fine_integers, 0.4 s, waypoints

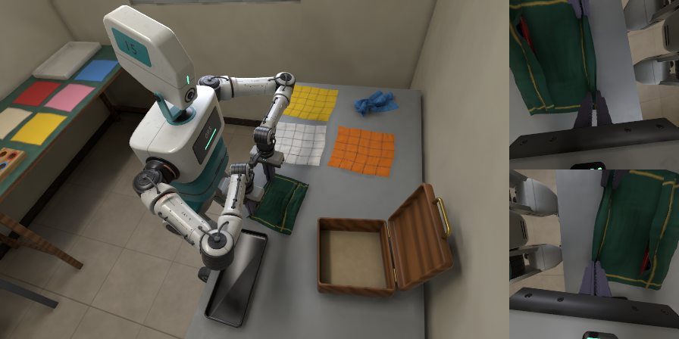R 281 -86 14, 0 1 -100, 99 -14 0, 3. L 310 88 14, 0 0 -100, -99 15 0, 9. Base. Camera 621 -632 1052, -29 56 -77, 94 29 -15
28126,-8551,1361,-23725,-20568,-104,256,31042,8821,1351,20511,-23762,49,917,0,0,0

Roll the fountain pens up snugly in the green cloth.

28485,-8629,1262,-23789,-20624,-74,656,31406,8845,1252,20526,-23757,49,685,0,-1,2
